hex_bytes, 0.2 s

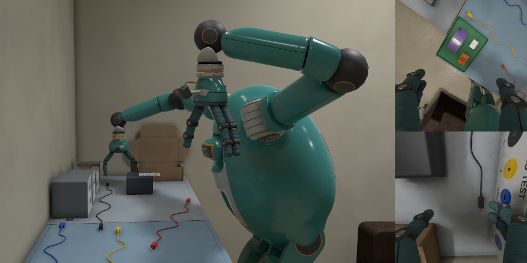R -352 397 2026, 1 100 0, -99 1 -15, 102, tips 0 -60 145, 12 59 147, -12 59 147. L 26 132 982, 0 100 0, -63 0 77, 126, tips 0 75 145, 12 -74 147, -12 -74 147. Base. Camera 1224, 0 10 99, 100 -1 0

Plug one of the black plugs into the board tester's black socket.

80083F87A8018007E4304800800800800800800800800800800800800800800800000800800800800800800800800800800800800
